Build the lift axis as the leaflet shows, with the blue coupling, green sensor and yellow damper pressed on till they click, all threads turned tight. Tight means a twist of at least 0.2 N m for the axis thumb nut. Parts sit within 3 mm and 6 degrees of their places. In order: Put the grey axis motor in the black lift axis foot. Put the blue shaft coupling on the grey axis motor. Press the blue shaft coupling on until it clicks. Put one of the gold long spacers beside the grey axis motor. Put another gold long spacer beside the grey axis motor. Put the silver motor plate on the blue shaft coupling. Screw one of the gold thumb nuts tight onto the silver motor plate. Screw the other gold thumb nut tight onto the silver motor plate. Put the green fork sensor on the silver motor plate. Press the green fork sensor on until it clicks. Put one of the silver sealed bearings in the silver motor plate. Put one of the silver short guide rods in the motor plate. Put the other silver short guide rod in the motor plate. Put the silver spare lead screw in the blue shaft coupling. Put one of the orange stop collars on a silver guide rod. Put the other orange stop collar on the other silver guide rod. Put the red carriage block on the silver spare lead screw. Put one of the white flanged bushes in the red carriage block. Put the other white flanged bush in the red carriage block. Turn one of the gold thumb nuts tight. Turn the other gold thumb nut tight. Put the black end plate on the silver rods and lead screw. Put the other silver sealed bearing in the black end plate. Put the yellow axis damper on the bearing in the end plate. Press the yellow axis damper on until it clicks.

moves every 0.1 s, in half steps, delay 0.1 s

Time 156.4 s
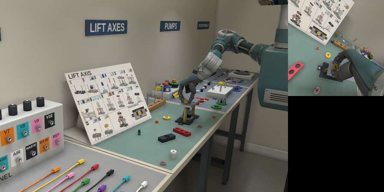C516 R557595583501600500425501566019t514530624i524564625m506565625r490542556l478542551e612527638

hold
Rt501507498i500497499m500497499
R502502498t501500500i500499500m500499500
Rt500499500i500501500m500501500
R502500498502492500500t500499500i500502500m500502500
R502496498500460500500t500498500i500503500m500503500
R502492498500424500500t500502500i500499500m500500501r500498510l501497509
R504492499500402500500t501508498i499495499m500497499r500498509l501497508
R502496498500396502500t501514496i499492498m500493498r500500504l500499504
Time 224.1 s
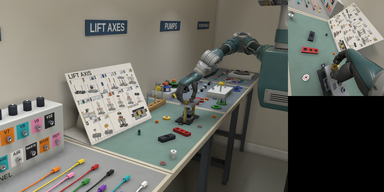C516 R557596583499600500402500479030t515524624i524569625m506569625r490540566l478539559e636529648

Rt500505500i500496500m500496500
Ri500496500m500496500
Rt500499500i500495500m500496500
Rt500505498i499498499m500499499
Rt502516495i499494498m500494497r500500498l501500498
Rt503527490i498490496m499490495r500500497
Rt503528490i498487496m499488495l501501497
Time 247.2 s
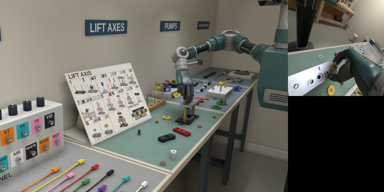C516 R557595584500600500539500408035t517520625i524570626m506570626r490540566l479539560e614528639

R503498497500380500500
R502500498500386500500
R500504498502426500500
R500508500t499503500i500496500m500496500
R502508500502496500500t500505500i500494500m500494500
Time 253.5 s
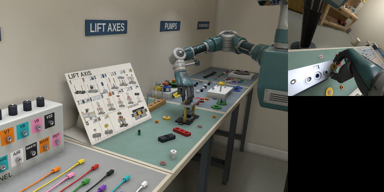C516 R557596583501600500530499405032t515523624i523571625m507570625r490541566l479539560e616528640

R502488498500378502500
R501496496500384500500
R501504496500424500500e451498461
R502508498t500501501i500497500m500497500
R502506500502494500500t500504501i500495500m500495500
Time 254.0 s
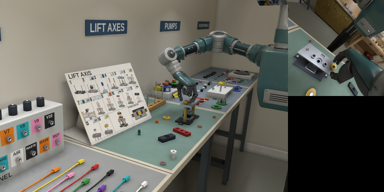C516 R557595583500600499591500459032t515523624i523570625m507570625r490541566l479539560e600528630

Rt500504500i500495500m500495500
Rt500506500i500495500m500495500
R501500496t500506500i500495500m500498500
Ri500499500m499500500
Rt500504499i500497499m499497499
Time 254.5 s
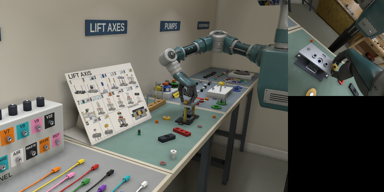C516 R557595584499600500591501460021t515528625i524564626m507565626r490541566l479539560e600528629

Rt501514495i499492497m499491497r500500498l500500498
Rt503524491i498486496m500486495r500500497l501500497
Rt503527489i498485495m500486494
Rm500486494r500500497l501501497
Rr500500497
Rl500500498
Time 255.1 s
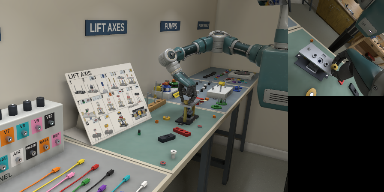C516 R557596584500600500591500460017t515531624i524563625m507564625r490541562l479540556e600528629

Rr500500497l500500498
hold
Rt503519494i498490497m499489496r500501497l500501498
Rt503518494l500501498
R500498498500502500500
R500500498500514500500m499490496r500501499l500501498
R498500498500528500500
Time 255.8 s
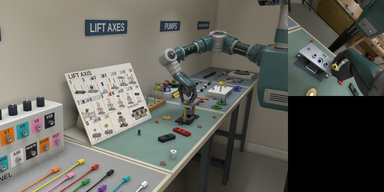C516 R557596584500600500591500459018t515530624i524563625m506564625r490541557l478541552e600528629

R499500496500534500500t503520493i498489496m500489495r499501499
R499500496500536500500t503523492i497488496m500487494r499501499
R499500496500536500500t504525490i497486495m500485493
R499500496500536500500t505526490
R499498496500536500500t507526490
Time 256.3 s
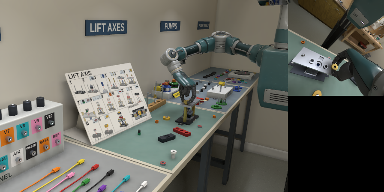C516 R557596584500600500577500436017t513531624i524562625m507564625r490543556l478542551e604529633

R499498496500536500500
R499498496500536500500
R499498496500536500500t510526490
R499498496500536502500
R498498498500536502500t513526490
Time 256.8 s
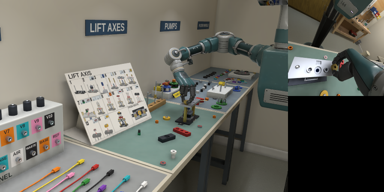C516 R557596584501600500553499416016t509531623i525561625m508564625r490543556l478542551e610529637

R497498497502536500500
R497498497502534500500t516527489m498484493
R497498497500524502500
hold
Rt517527489i496487495
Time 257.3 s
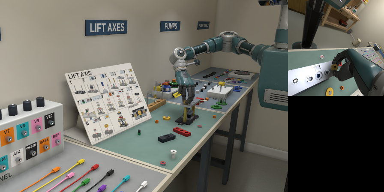C516 R557596584500600500529500404016t509532623i525561625m507564625r490543556l478542551e616528641

hold
R501500496500500500500t518527489
hold
R506500499i497484494m499488495
hold
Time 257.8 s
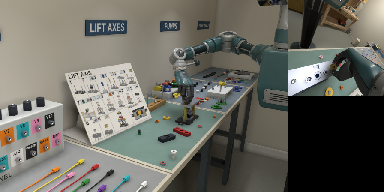C516 R556596583500600499529499404016t513531624i524563625m507561624r490543556l478542551e616528641

Rt513524491i498486495m499491496
Rt506510497i499494498m500496498
Rt500499500i500501500m501500500
Rm501501500
Rt501498500i500502500m500501500
Rt502498500i500502500m500502500
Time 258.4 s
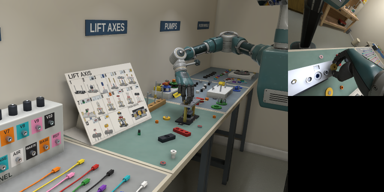C516 R557596583500600499528499404019t511529624i524565625m507563625r490543556l478542551e617528641

Rt502496500i500505500m500504500
Rt503494500i500505500m500507500r500498503l500499501
Rt502496501m500507500r500498506l501498505
Ri500501500m500504500r500499505l500498504
Rm500501500r500500503l501499506
